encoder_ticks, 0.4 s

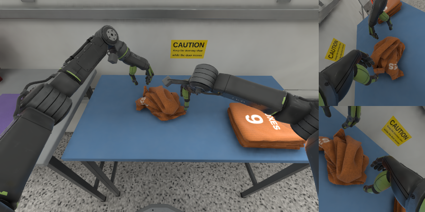R joints 75 35 -77 104 -135 82 -112, 542 -108 833, 0 1 -100, 100 0 0, 67, tips 15 6 125, 21 88 125, 4 88 125, -12 89 122, -28 91 109. L joints 78 15 -55 46 89 -82 -54, 623 80 871, 0 0 -100, -18 98 0, 34, tips 15 -22 125, 21 -71 126, 4 -71 125, -12 -72 122, -27 -74 109. Torso joints 301. Base. Head 0 47. Camera 103 0 1270, 68 0 -73, 0 -100 0
2905,2446,1174,3235,514,2982,768,67,15,6,125,21,88,125,4,88,125,-12,89,122,-28,91,109,2939,2218,1424,2572,3060,1115,1429,34,15,-22,125,21,-71,126,4,-71,125,-12,-72,122,-27,-74,109,301,0,0,2048,2049,2582

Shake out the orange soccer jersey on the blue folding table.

2875,2447,1155,3227,481,2952,780,68,15,6,125,21,88,125,4,88,125,-12,89,122,-28,91,109,2913,2220,1425,2576,3052,1133,1417,34,15,-23,124,21,-71,126,4,-71,125,-12,-72,122,-28,-75,109,301,0,0,2048,2048,2582
